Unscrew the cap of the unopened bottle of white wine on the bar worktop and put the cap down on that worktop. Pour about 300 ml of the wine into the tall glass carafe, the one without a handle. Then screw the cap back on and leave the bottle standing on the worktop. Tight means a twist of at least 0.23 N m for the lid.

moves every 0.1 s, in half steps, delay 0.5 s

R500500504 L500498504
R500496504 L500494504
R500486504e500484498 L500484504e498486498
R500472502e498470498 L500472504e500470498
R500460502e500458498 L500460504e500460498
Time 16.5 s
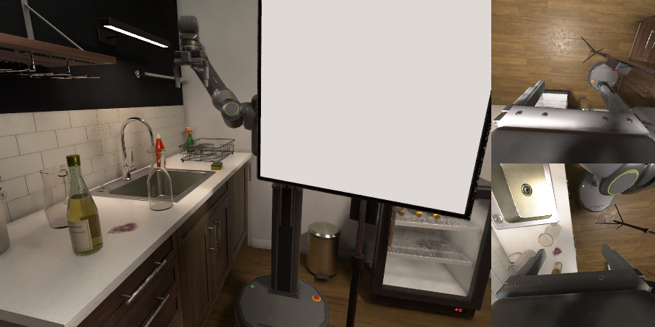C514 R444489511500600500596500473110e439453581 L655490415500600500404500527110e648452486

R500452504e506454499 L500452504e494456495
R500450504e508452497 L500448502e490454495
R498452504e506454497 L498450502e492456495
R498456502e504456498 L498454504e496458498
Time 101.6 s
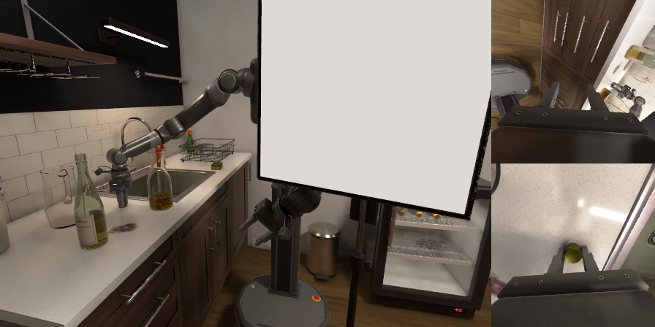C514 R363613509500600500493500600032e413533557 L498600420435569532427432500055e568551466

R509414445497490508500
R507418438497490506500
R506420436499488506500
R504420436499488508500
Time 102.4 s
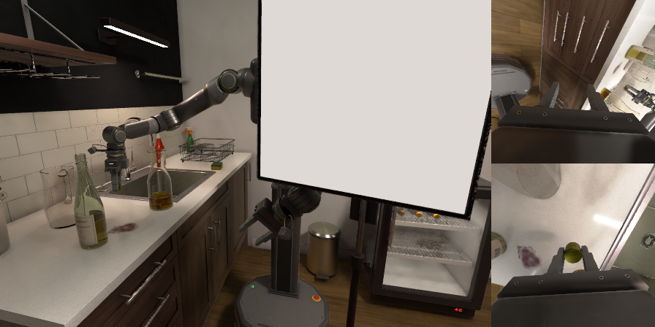C514 R366585492492600498482501598032e407522556 L498600420435569532427432500055e568551466

R506422434497488506500
R504422434497488506500
R506424432497486506500
R508426430498486504500
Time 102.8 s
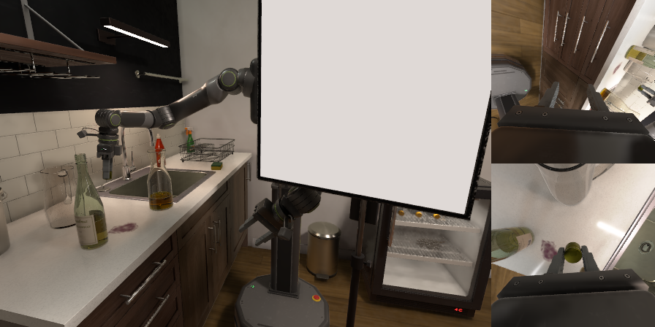C514 R366567478486599495473501596032e404520545 L498600420435569532427432500055e568551466

R508430428498486502500
R508434426500486498500
R513448425503484492500
R519462425507482489500
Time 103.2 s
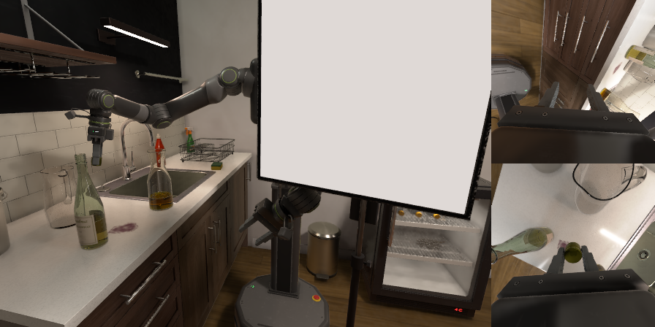C514 R366551463482598492464501593032e404517530 L498600420435569532427432500055e568552467

R525480438511482485500
R532492457514486483500
R528498478511490487500
R521498494509494493500
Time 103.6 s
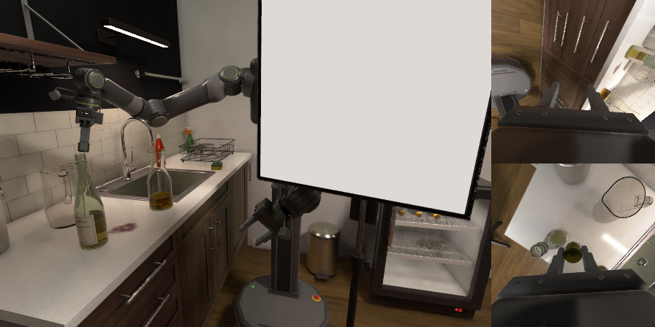C514 R367536446484598490454502589032e408511509 L498600420435569532427432500055e568552467

R514498503504498496500
R508498505
hold
hold
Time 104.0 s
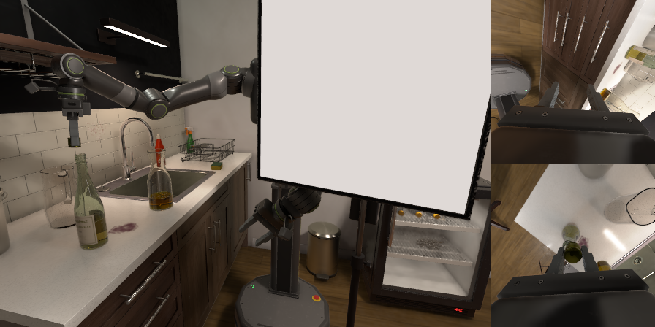C514 R373533433497600498443501582032e414502491 L498600419435569532427432500055e568552467

hold
hold
hold
R505498506
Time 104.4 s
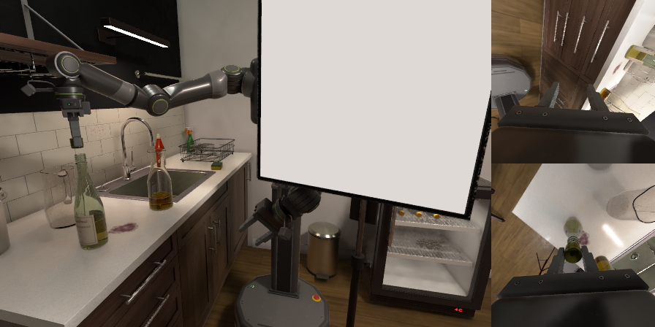C514 R374533433500600501442499581032e415501490 L498600420435569532427432500055e568552467

hold
hold
hold
R506496503
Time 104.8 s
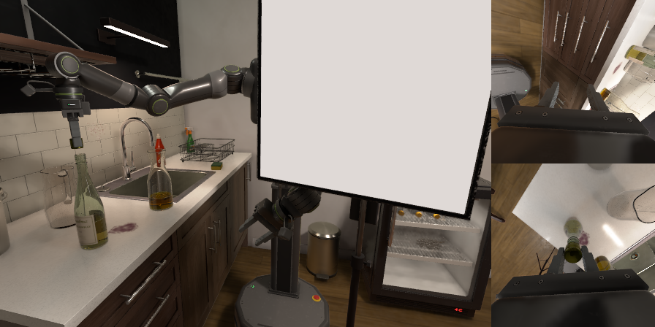C514 R374533433500600501442499581032e415501490 L498600420435569532427432500055e568552467

hold
hold
hold
hold
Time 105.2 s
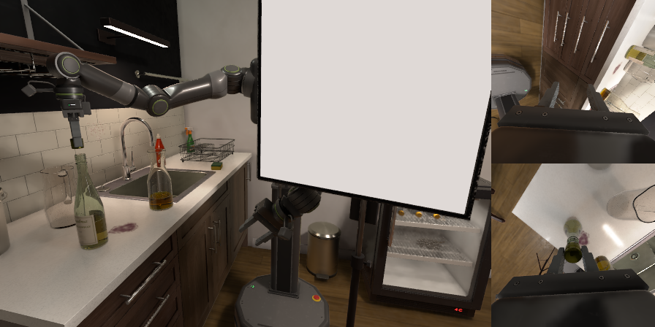C514 R374533433500600501442499581032e415501490 L498600420435569532427432500055e568552467

hold
hold
hold
hold
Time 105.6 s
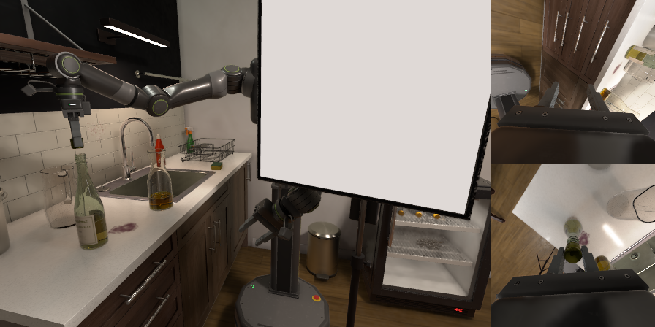C514 R374533433500600501442499582032e415501490 L498600420435569532427432500055e568552467

hold
hold
hold
hold
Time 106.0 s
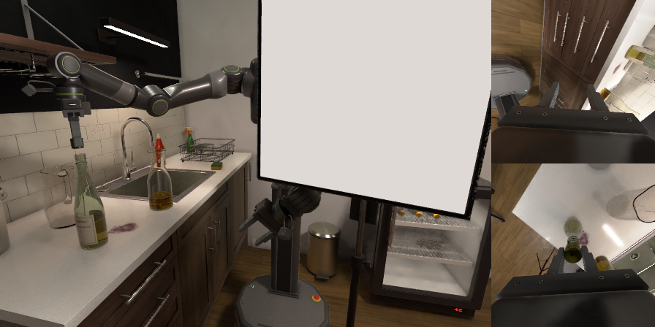C514 R374533433500600501442499581032e415501490 L498600420435569532427432500055e568552467

hold
hold
hold
hold
